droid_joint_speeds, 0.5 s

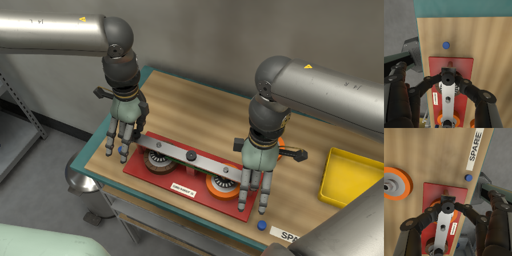R joints 94 54 -113 110 -73 -1 -34, 454 -295 126, -7 0 -100, -100 2 7, 22, tips 0 -21 145, 23 83 142, 0 19 146, -23 85 142. L joints 93 6 -112 77 -72 11 -38, 541 23 126, -8 2 -100, 94 -32 -8, 23, tips 0 21 145, 23 -85 142, 0 -19 146, -23 -86 142. Torso joints 892. Base. Camera 80 -229 838, 57 12 -82, 16 -99 -4

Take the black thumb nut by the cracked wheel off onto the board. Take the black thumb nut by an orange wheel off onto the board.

[0.13, -0.08, -0.19, 0.11, 0.06, -0.13, -2.05, 0.95, 0.000, 0.000, 0.000, 0.000, -0.003, 0.001, 0.000, 0.000, 0.000, 0.000, -0.002, 0.001, -0.08, 0.16, 0.15, 0.11, 0.03, -0.12, 1.99, 0.94, 0.000, 0.000, 0.000, 0.000, 0.012, 0.005, 0.000, 0.000, 0.000, 0.000, 0.013, 0.006, 0.001, 0.000, 0.000, 0.000]
